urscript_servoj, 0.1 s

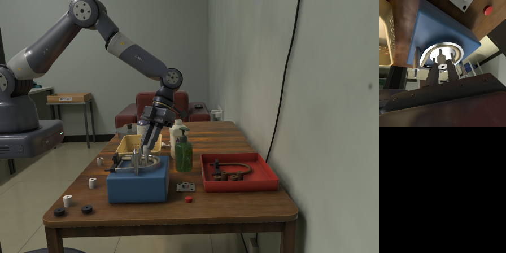R joints 6 60 65 -24 76 -40, 536 -135 146, -36 -36 -86, 70 -71 0, 22. Torso joints 537. Base. Camera 650 -1049 414, 2 97 -23, 100 -3 -2
servoj([0.1007, 1.0412, 1.1400, -0.4115, 1.3330, -0.7019])
rq_move(204)
set_torso([0.537])
set_base([0.000, 0.000, 0.0000])

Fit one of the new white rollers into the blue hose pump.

servoj([0.1009, 1.0766, 1.1397, -0.4155, 1.3012, -0.6877])
rq_move(255)
set_base([0.000, 0.000, -0.0001])
